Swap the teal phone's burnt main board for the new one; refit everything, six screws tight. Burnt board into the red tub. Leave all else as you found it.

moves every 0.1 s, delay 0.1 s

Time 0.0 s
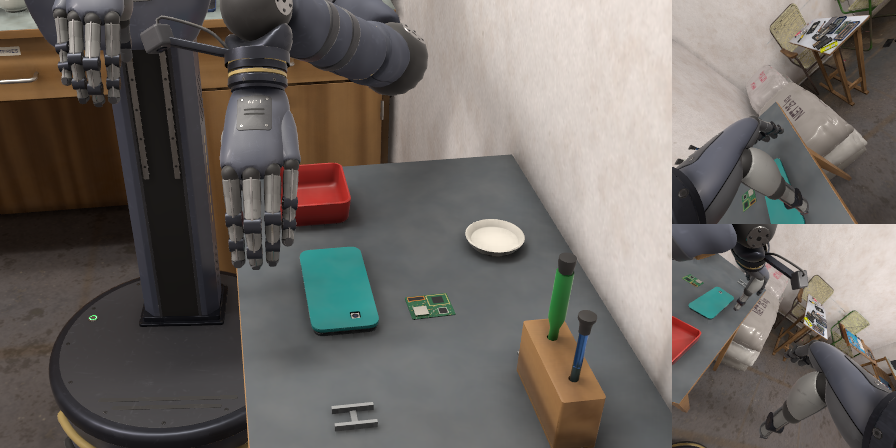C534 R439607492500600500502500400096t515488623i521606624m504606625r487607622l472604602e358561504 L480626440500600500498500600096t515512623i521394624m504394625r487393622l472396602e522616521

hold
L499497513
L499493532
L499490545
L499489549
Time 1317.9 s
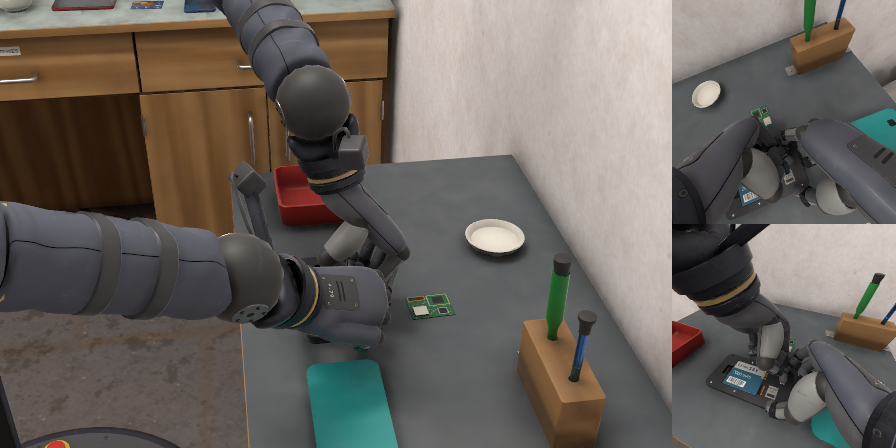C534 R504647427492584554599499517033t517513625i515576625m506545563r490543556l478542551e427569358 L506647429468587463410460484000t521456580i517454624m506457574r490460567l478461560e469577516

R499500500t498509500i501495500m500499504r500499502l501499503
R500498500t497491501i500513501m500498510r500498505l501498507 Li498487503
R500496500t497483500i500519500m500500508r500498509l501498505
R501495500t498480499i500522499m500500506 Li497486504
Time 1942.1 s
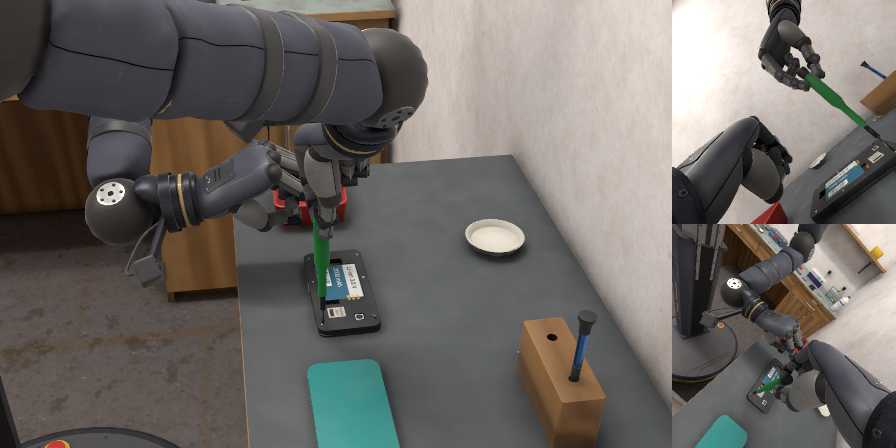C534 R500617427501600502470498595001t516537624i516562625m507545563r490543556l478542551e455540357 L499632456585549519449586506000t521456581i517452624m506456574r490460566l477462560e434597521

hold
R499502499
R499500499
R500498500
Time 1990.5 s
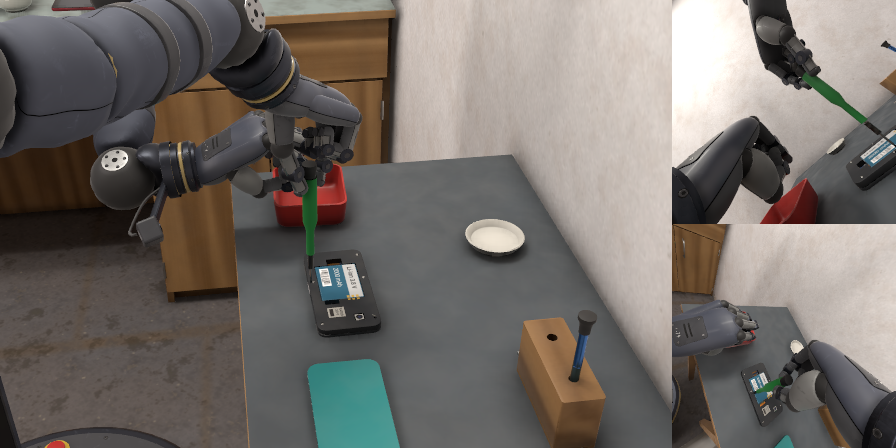C534 R496616444501600497567502574001t515536624i516561625m507545563r490543556l478542551e448550356 L497632474585549519449586506000t521456581i517452624m506456574r490460566l477462560e433597540

R502499500501464500500
R503499499501467500500
R502500500501468501500
R502499500500465500500e511506512
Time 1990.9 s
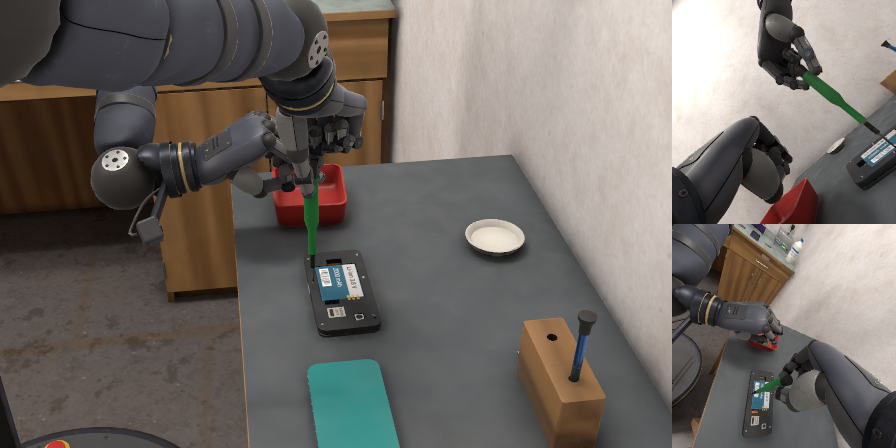C534 R497616444502600499520501598001t515536624i516561625m507545563r490543556l478542551e456537357 L497632474585549519449586506000t521456581i517452624m506456574r490460566l477462560e433597540

R500499501500460500500t504519493e509520516
R499499501501457500500
R500500502501451500500
R501500502500446500500
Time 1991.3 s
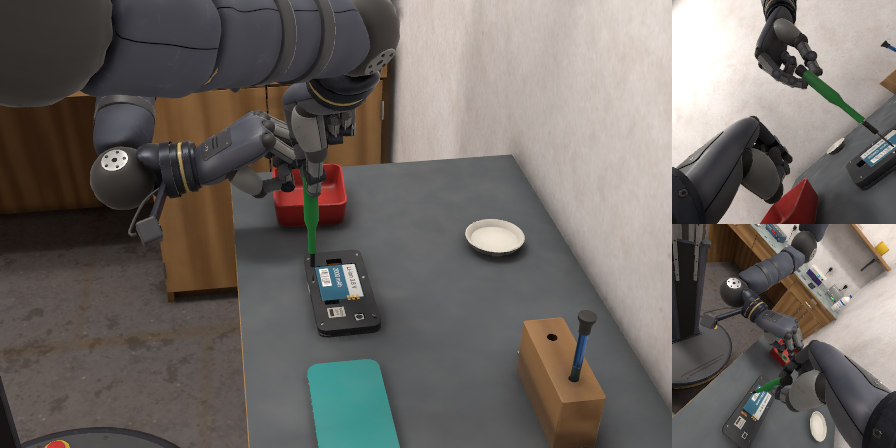C534 R497616444503600501453500588001t517537624i516561625m507545563r490543556l478542551e463543367 L497632474585549519449586506000t521456581i517452624m506456574r490460566l477462560e433597540

R501500502499444500500e531501543
R501500501499443500500t501519493
R500500501499443500500e526494544
R500500501499446500500e523488541
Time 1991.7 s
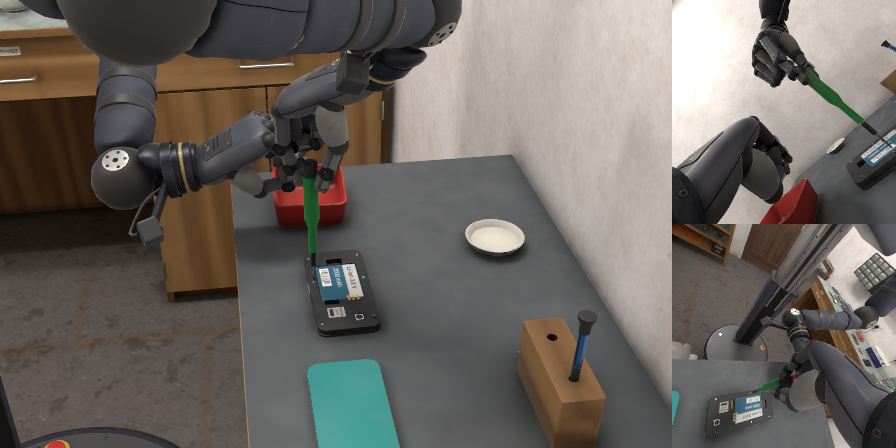C534 R497616445501600503406500534001t517537624i516561625m507545563r490543556l478542551e473544380 L497632474585549519449586506000t521456581i517452624m506456574r490460566l477462560e433597540

R500500500499456499500
R500500500499469499500
R500501500500484500500
R500501500500495500500
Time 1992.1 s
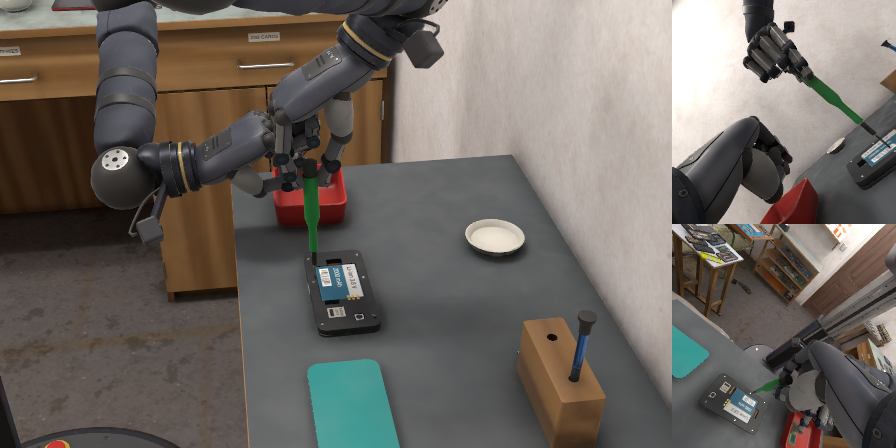C534 R497616446500600502402500478001t516537624i516561625m507545563r490543556l478542551e480540393 L497632474585549519449586506000t521456581i517452624m506456574r490460566l477462560e433598540

R500501499
R500501499
hold
hold
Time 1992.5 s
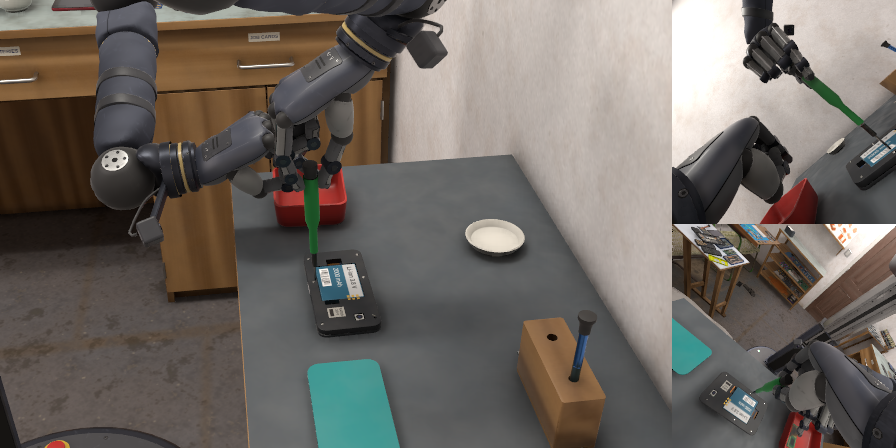C534 R497616445500600503403501476001t516537624i516561625m507545563r490543556l478542551e480540394 L497632474585549519449586506000t521456581i517452624m506456574r490460566l477462560e433598540

hold
R500499500500500501500
R500499500500500502500
hold
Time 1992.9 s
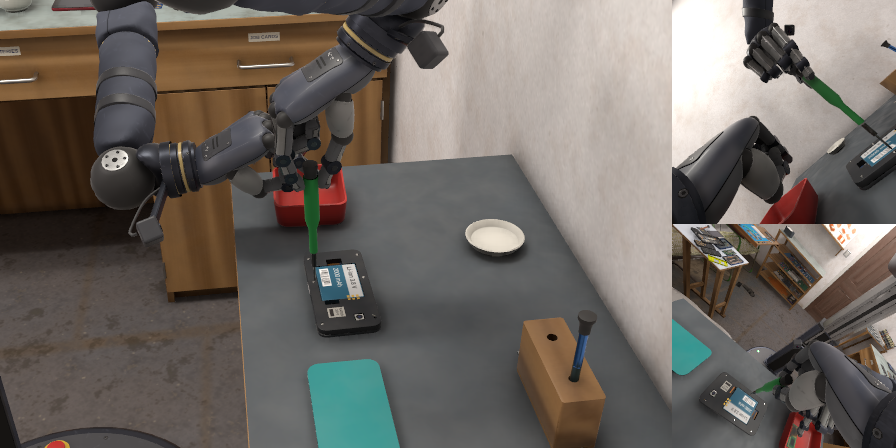C534 R497616445498600502403499477001t516537624i516561625m507545563r490543556l478542551e480541394 L497632474585549519449586506000t521456581i517452624m506456574r490460566l477462560e433598540

R500501501
Re502497503
hold
R500499500
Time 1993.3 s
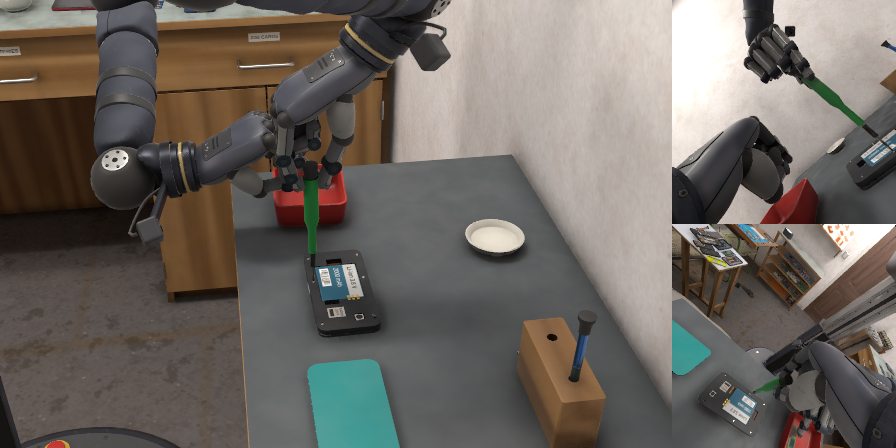C534 R497616446498600502403499477001t516537624i516561625m507545563r490543556l478542551e481540395 L497632474585549519449586506000t521456581i517452624m506456574r490460566l477462560e433597540

hold
Rt500518493
hold
R500500500
R500502500
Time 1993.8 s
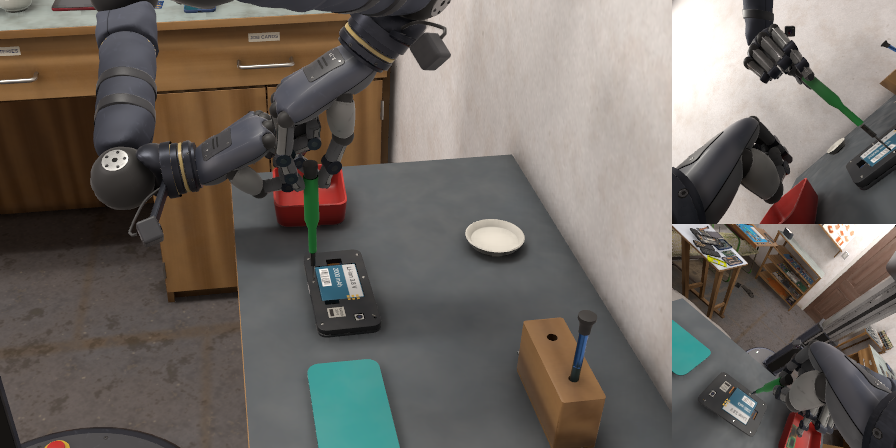C534 R497616446498600502403499477001t515537624i516561625m507545563r490543556l478542551e481540395 L497632474585549519449586506000t521456581i517452624m506456574r490460566l477462560e433597540

hold
hold
hold
R500499500
R500498500
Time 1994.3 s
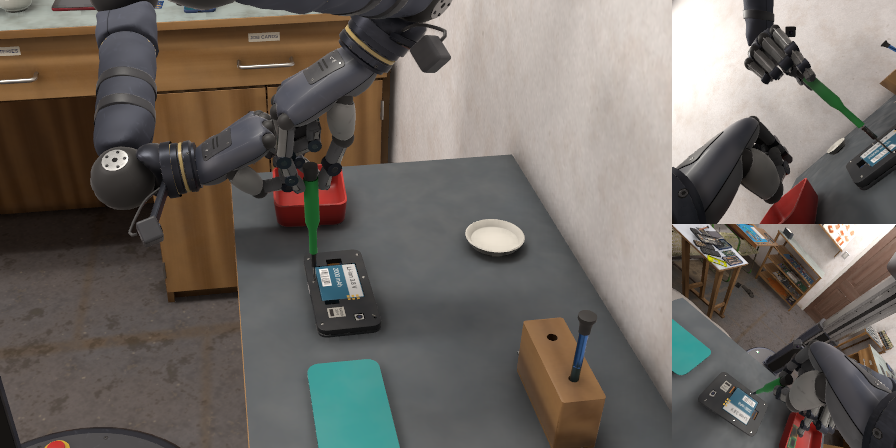C534 R497617446498600502403499477001t515537624i516561625m507545563r490543556l478542551e481540395 L497632474585549519449586506000t521456581i517452624m506456574r490460566l477462560e433597540

R499498499
R498499498
hold
hold
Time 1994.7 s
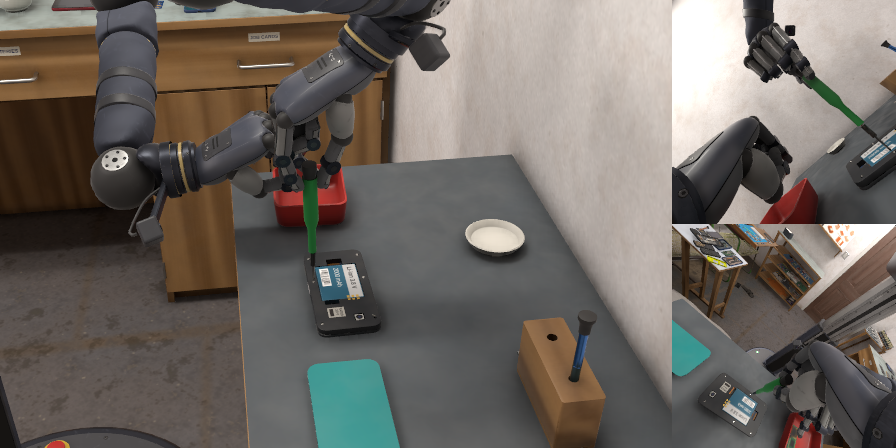C534 R497616445498600502403499477001t515537624i516561625m507545563r490543556l478542551e480540394 L497632474585549519449586506000t521456581i517452624m506456574r490460566l477462560e433597540

hold
R501499501499500501500
R502499502498500502500
hold
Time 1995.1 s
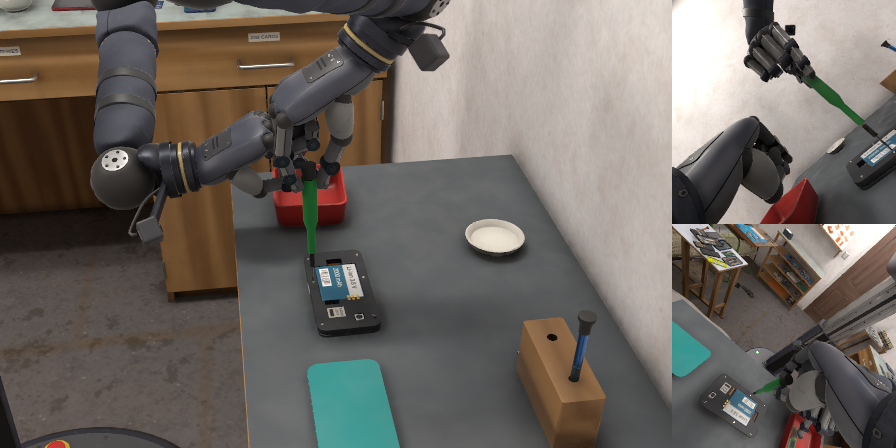C534 R497616445498600502403498477001t515537624i516561625m507545563r490543556l478542551e481540395 L497632474585549519449586506000t521456581i517452624m506456574r490460566l477462560e433597540

hold
hold
hold
R500501500
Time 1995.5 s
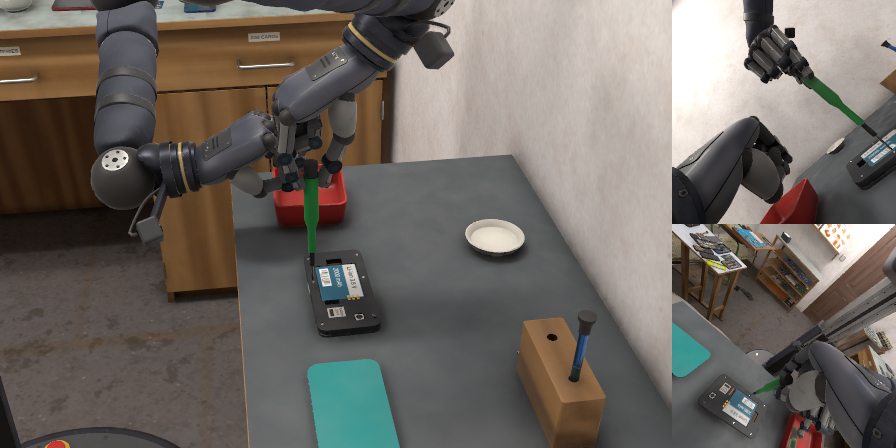C534 R497616445496600501403497477001t515537624i516561625m507545563r490543556l478542551e481540396 L497632474585549519449586506000t521456581i517452624m506456574r490460566l477462560e433597540

hold
hold
hold
R500500500t503518493i503482493
hold
